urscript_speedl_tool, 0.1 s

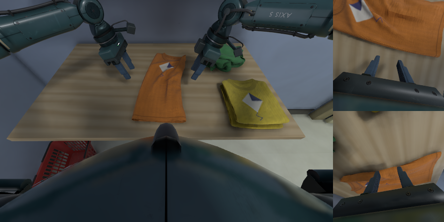R 110 328 417, -33 95 0, -10 -3 -99, 48. L -148 330 424, 30 95 0, -11 4 -99, 48. Base. Head 0 55. Camera 1183, 0 82 57, 100 0 0

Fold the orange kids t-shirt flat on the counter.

speedl(in_tool([-0.065, -0.016, 0.033, 0.05, 0.15, -0.04]), a=5) # right
rq_move(144) # right
speedl(in_tool([0.060, -0.028, 0.032, 0.00, -0.11, -0.03]), a=5) # left
rq_move(143) # left
set_base([0.000, 0.000, 0.00])
set_head([0.00, 0.00])
